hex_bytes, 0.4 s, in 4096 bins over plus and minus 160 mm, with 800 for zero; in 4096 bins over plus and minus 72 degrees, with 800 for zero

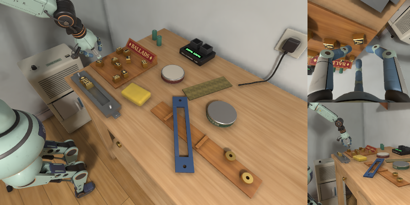R -276 505 711, 14 92 36, -61 -21 76, 41, tips 0 -28 147, 24 14 147, -24 14 147. Base. Camera 1577, 0 78 63, 100 0 0

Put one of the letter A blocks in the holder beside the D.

7FF81F8D87D07EF768B76800800800800800800800800800800800800
